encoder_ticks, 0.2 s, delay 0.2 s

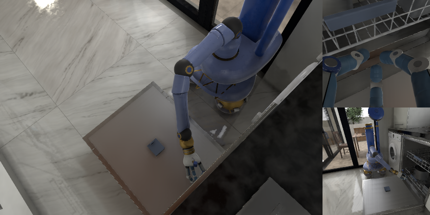R joints 4 88 44 68 79 14 -31, 668 390 285, 38 79 -48, 68 -60 -43, 16, tips 0 -20 149, 12 7 146, -13 7 146. Torso joints 60. Camera 879 435 1574, -25 -34 -91, -74 67 -5
2088,3044,2545,2827,2952,2210,1692,16,0,-20,149,12,7,146,-13,7,146,60

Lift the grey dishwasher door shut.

2247,2998,2577,2994,3028,2122,1564,14,0,-15,146,12,7,146,-13,7,146,64
